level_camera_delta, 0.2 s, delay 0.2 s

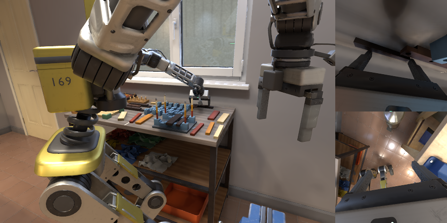R 234 171 389, 0 100 0, 21 0 -98, 110. L 198 381 1230, 18 77 62, -96 0 28, 100. Base. Camera 402, -1 33 94, 100 4 0

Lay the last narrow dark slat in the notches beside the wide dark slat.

R500500500 L536500479500500500500 B500500500
